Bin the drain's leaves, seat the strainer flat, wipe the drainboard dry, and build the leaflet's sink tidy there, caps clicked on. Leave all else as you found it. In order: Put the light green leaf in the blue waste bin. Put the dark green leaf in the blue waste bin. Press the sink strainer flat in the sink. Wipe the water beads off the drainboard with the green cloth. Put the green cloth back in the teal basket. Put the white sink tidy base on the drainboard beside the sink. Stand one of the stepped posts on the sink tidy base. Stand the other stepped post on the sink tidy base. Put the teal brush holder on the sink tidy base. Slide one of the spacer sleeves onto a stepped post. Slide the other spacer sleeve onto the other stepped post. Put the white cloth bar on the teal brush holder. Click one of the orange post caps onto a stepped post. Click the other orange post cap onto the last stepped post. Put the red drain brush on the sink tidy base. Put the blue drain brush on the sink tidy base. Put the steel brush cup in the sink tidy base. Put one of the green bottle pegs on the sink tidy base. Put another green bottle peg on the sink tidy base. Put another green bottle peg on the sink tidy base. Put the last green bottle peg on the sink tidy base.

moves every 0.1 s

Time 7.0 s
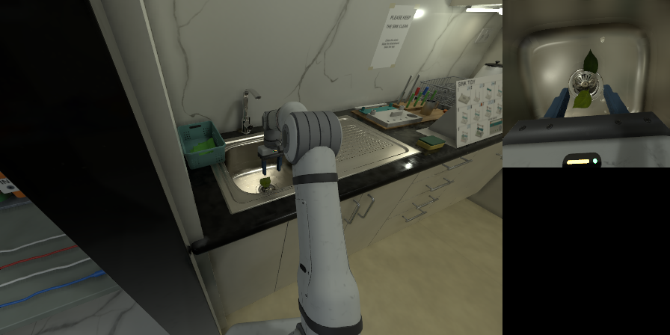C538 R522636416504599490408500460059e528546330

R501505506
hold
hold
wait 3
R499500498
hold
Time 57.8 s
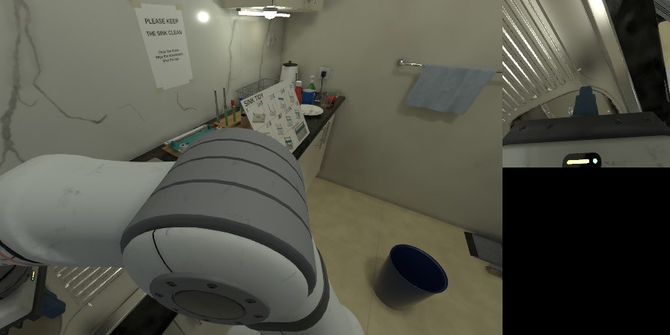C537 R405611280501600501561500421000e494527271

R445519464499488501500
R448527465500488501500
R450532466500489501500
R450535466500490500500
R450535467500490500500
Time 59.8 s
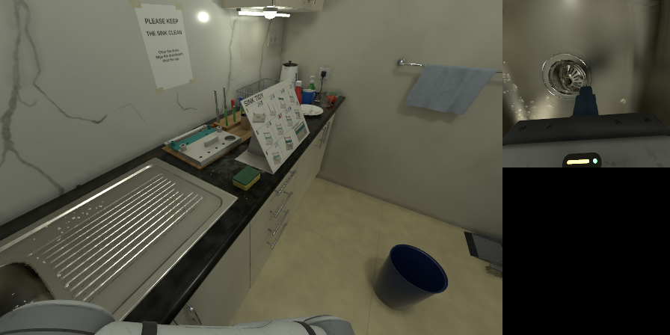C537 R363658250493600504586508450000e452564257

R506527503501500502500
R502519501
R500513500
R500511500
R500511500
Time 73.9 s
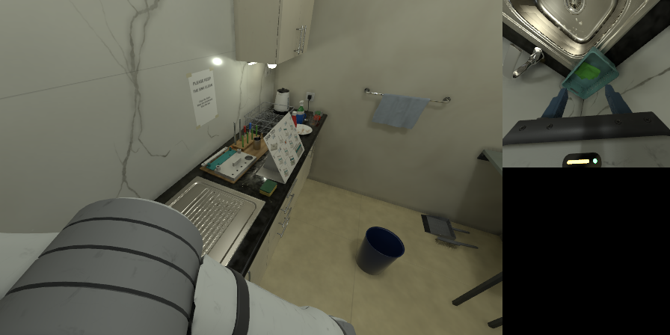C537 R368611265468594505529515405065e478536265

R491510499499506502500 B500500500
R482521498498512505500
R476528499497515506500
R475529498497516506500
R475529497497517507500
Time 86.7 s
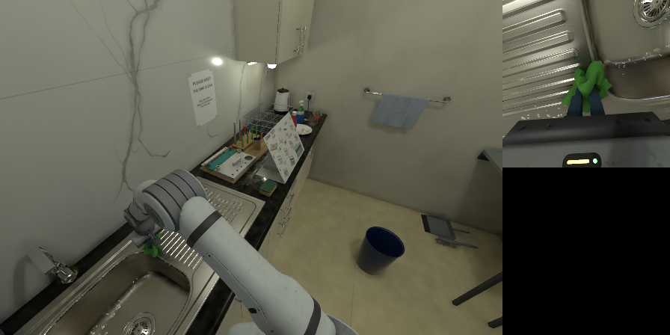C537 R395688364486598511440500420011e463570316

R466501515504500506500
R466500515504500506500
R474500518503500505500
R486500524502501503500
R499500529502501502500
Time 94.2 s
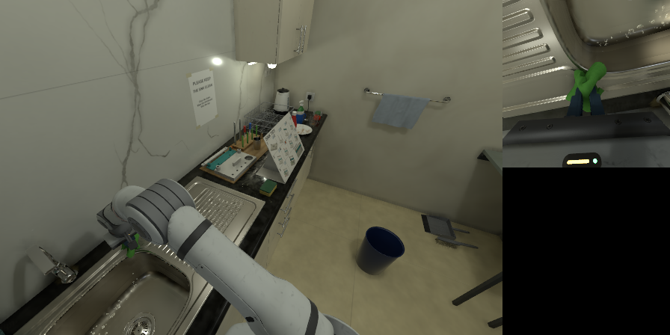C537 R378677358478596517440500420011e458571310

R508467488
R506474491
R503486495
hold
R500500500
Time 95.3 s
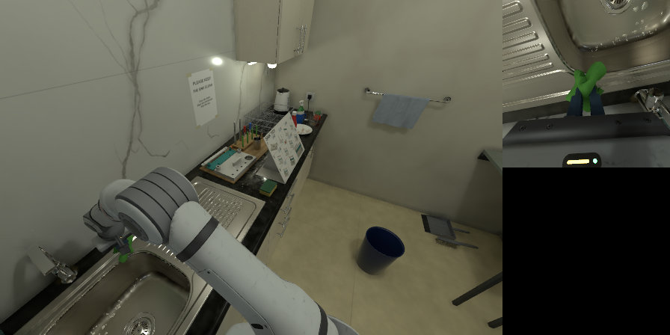C537 R381667345477596517441500419011e463558303

R505490448500498501500
R505490446500498501500
R504490445501498501500
R501490445500498501500
R496490446500498501500
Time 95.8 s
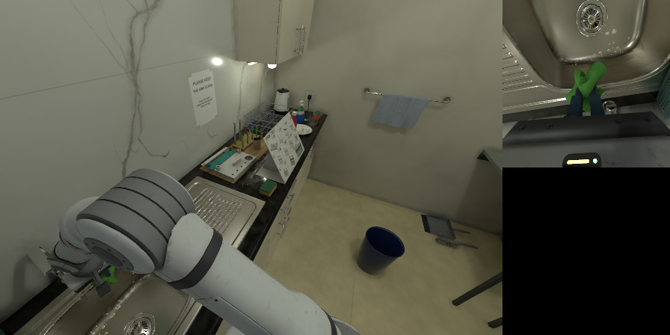C537 R383661316474595517445500417011e468547287

R490489448500497501500
R483489449501497501500
R474488453501497501500
R467489458500497502500
R460489464500497502500
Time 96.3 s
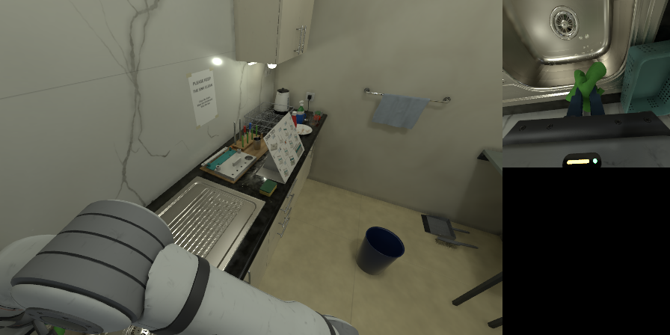C537 R370655291471594517449500414011e465547274

R455489469
R452490473501498501500
R450491477501497502500
R449490478500497502500
R450491478500497502500
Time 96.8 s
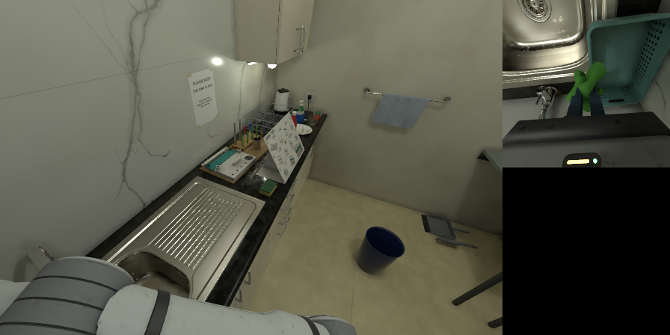C537 R344650277469594517452500412011e452562267

R451498476501497502500
R455506474501498502500
R469520476
R483533482
R493538490
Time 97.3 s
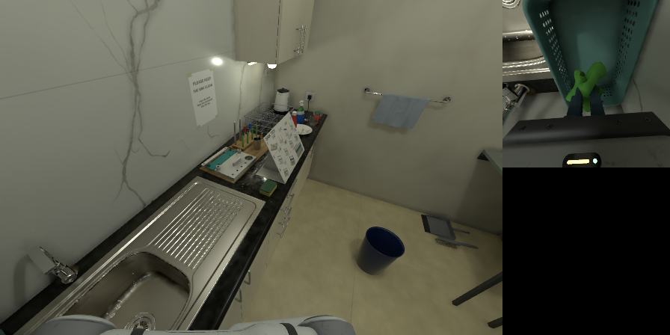C537 R328660265467593517454500411011e439589261

R497539497
R499540500
R500540501
R500536500
R500529500
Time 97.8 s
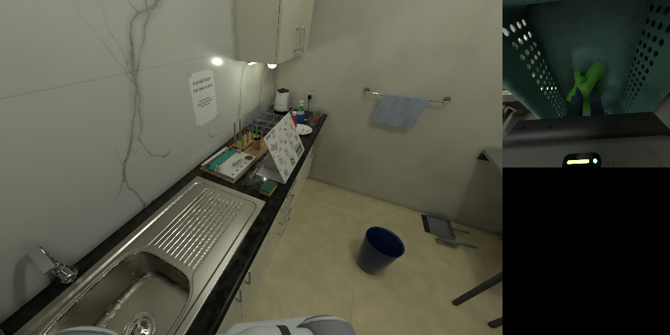C537 R327680265467593517454500411011e437600260

R500517500
hold
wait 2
R500500500500499500500
R500500500500499500539
hold
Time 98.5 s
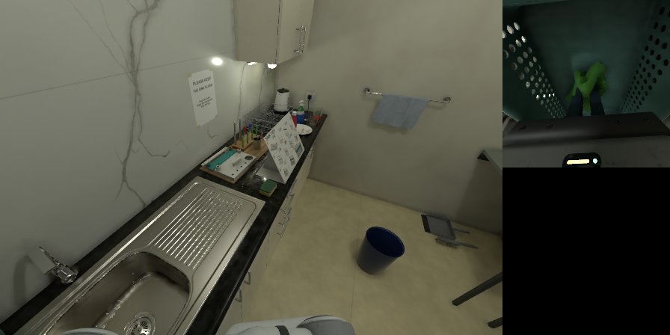C537 R327683265467593517455500411011e436603260

hold
hold
hold
hold
hold
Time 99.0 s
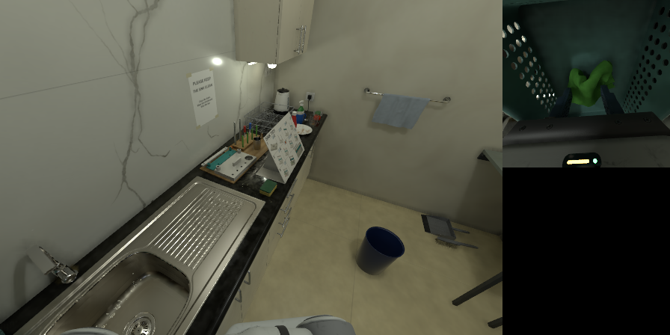C537 R327683265466593517455500411050e436603260

hold
R501494500
R502484499
R502472499
R503463499
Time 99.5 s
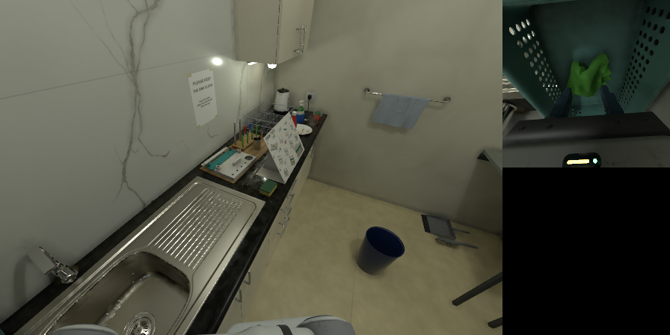C537 R328675265466593517455500411050e437598260

R504459499
R504458498
R504463498
R502471499
R501482500
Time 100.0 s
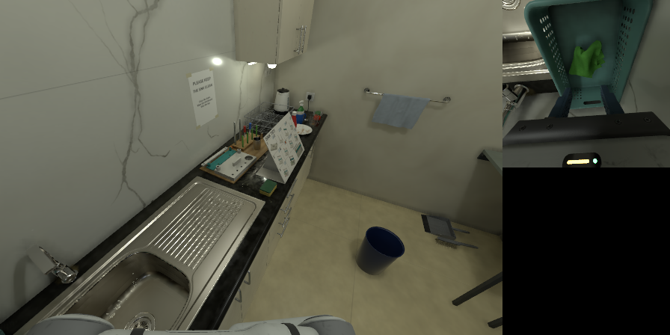C537 R329656264466593517455500411050e441585260

R500492500
R500498500
hold
hold
R518496510500503500540
R536492521499505500540
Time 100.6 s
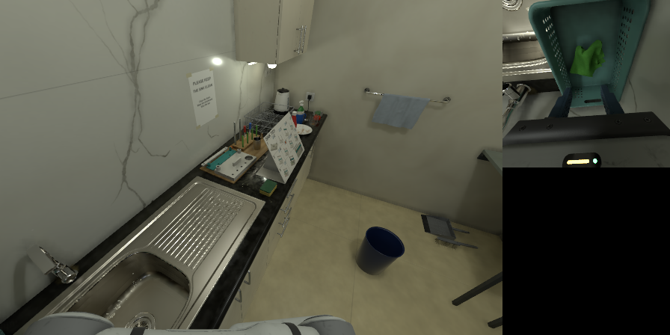C537 R333655265467593518454500411050e443580261

R548487527499506500540
R550489528499506499540
R549490528499506498540
R550489528499507498532
R550489529499507499500
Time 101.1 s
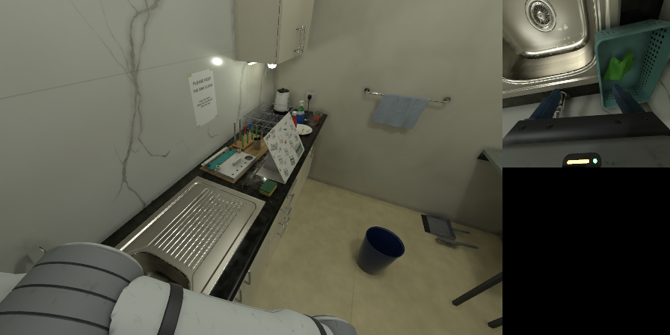C537 R358649280470593519444499417096e460553268

R549489528499507499500
R549489528499507499500
R550489528499507499500
R550489529499506498500
R549489529499506498500
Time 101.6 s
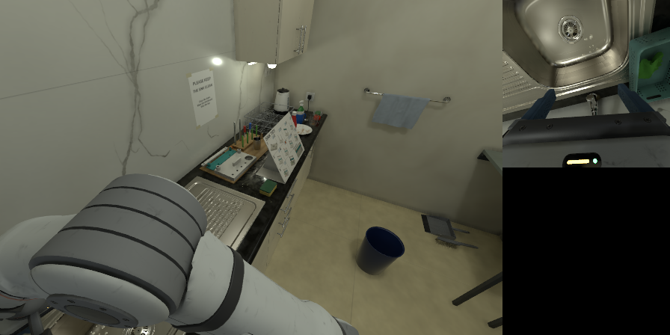C537 R385643296473594521434498425110e478537274

R549489528500507499500
R549489528500507499500
R549489528499507499500
R549489529499507498500
R549489529499506498500
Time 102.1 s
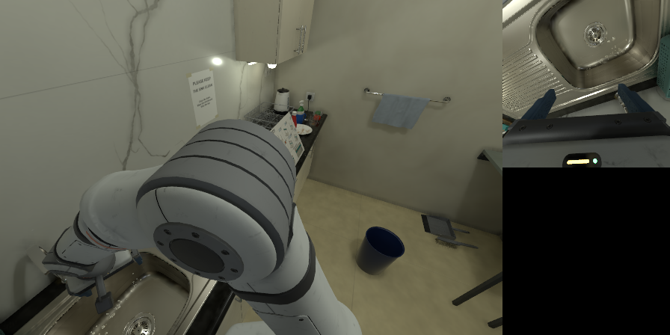C537 R411637311477595523425497434110e497527277

R549489528499506499500
R549489528499507499500
R549489529500507498500
R549489529500507498500
R549489529499507499500
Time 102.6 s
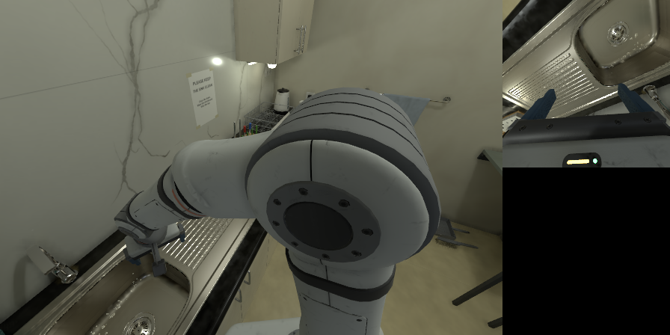C537 R438631327481595524418498443110e516521277

R549488528499507499500
R549488529500506499500
R549489529500506499500
R550489529499507498500
R550488529499507498500
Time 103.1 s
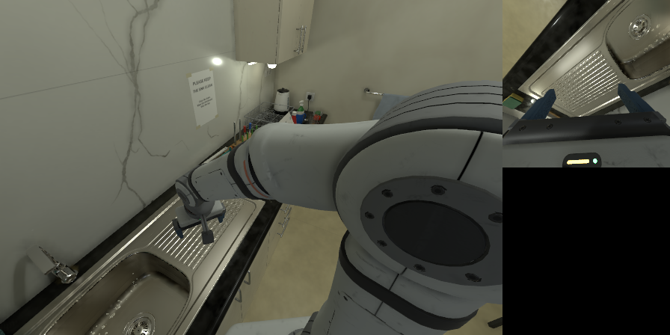C537 R464625342484596524412497453110e529519272

R549488529500507499500
R549488529500507499500
R549489529499507498500
R549489530499506498500
R549488530499506499500
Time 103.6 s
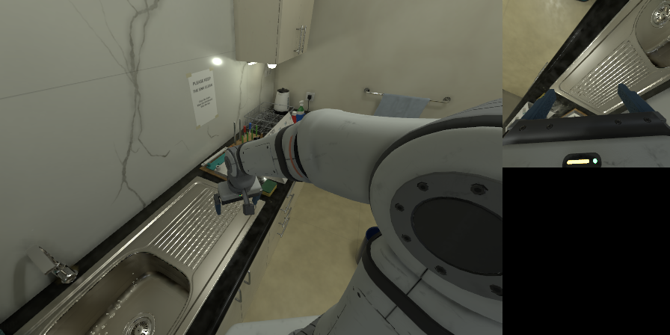C537 R491620357489597524407498464110e534519269

R550488530500507499500
R550488530500507498500
R549488530499507498500
R549488530499507499500
R550489530500506499500
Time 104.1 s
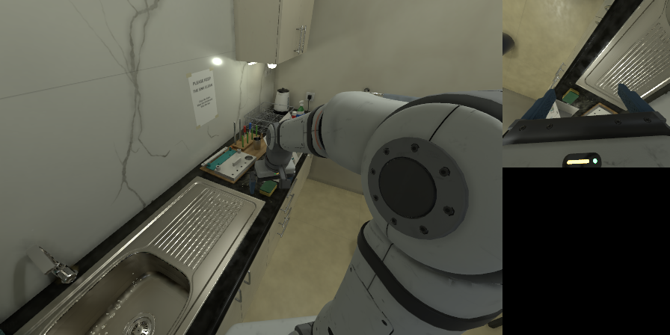C537 R517614372492597523403498476110e534519274

R550489530500506498500
R550488530499507498500
R550488530499507499500
R550489530499506499500
R549491528500506499500
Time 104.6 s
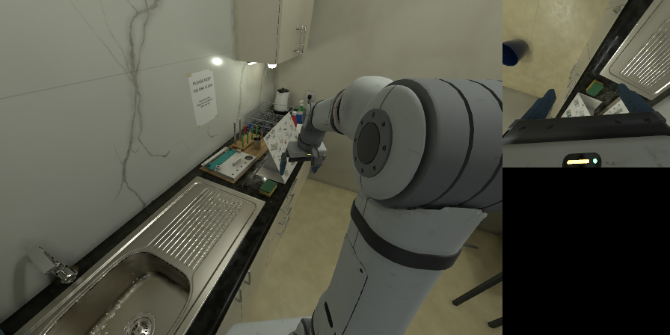C537 R544608388496597522401499488110e537521287

R541494524500504499500
R530497518
R516499511
hold
R500499500
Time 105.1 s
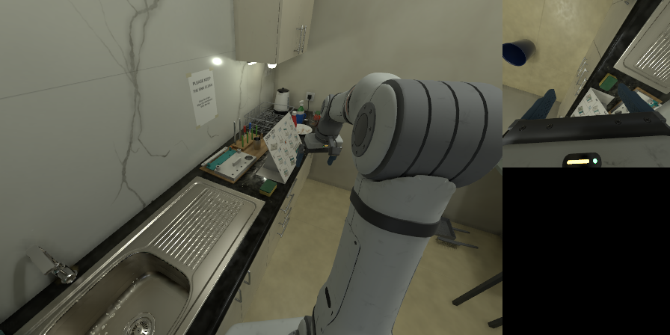C537 R557606395497598522400499491110e541523295

hold
hold
B500500494
B500500484
B500500469
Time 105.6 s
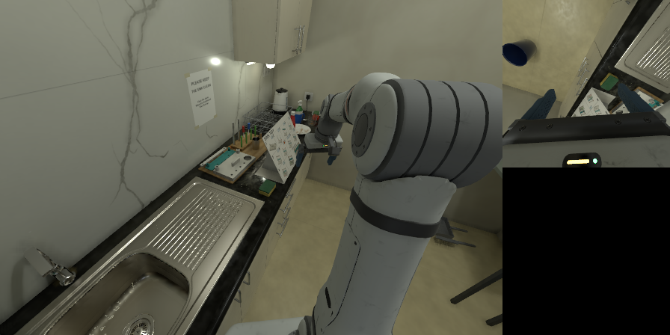C537 R557606396498597522400500491110e540523295

R501500500 B500500453
R502500500 B500499439
B500499425
R501500499 B500498413
B500497403
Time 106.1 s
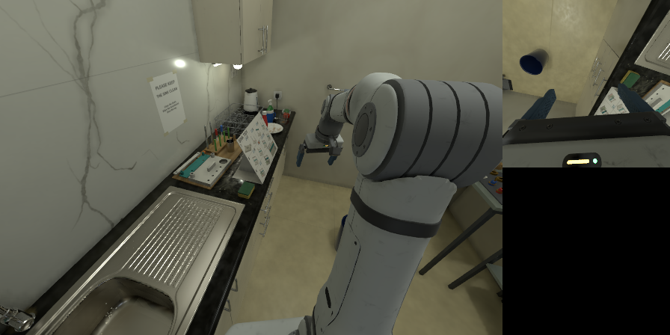C537 R558606395498597522400500491110e540523295

B500496395
B500496388
R500499498 B502493386
B502492388
B498495392
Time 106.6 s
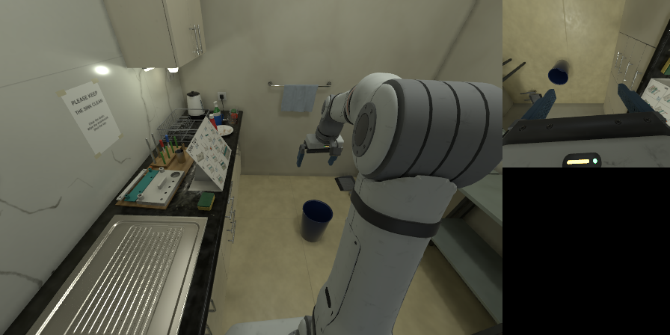C537 R557607395497598522400499491110e539523293

B497493397
B499487414
B499487424
R499501501 B497488431
B499486444
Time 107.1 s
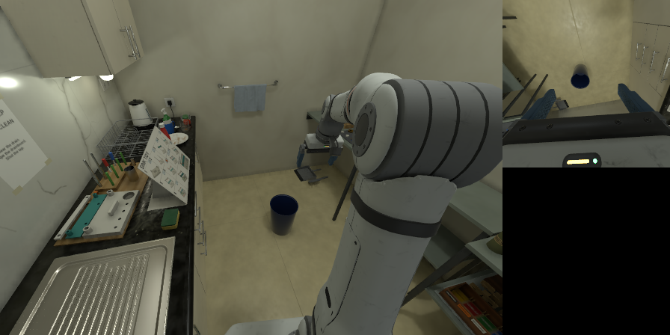C537 R558606396498597522400500491110e541523296

R500500501 B500483461
R501502504 B500483472
R497499499 B501483483
B505483490
R501501501 B509482494
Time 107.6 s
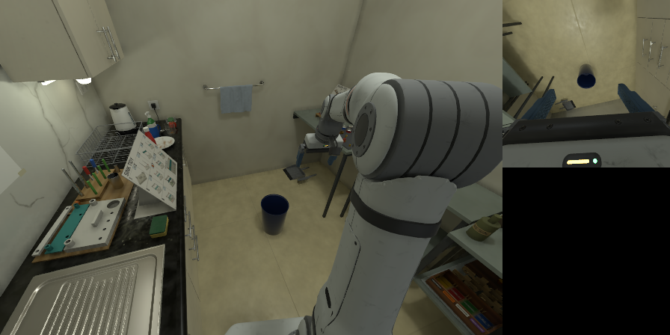C537 R557606396498597522400500491110e540523295

B514483500
R498500500 B518483506
B523483512
B526484516
B530484517
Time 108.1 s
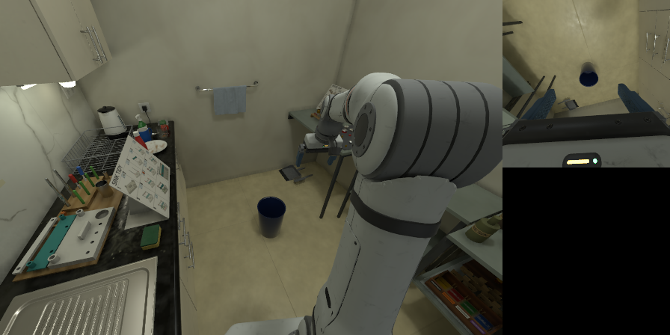C537 R557606395498597522400500491110e541523293

R499500500 B533485518
B536485518
B540485518
B543486518
B545487519
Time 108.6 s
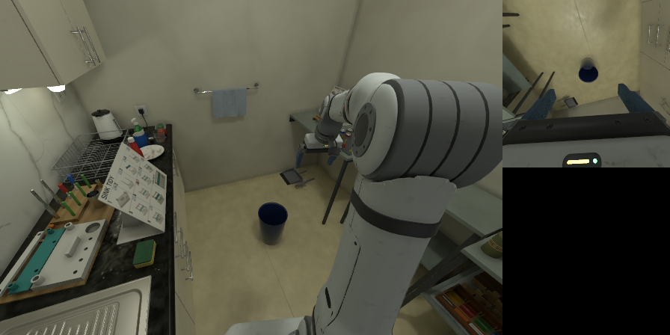C537 R557606395498597522400500491110e541523292

B547487519
B550488519
B552489519
B553489519
B554490520
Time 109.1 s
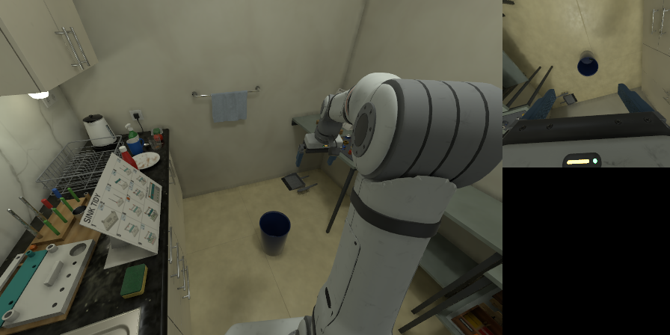C537 R557606395498597522400500491110e541523292

B555491520
B555492520
B555493520
B556493520
B556494521
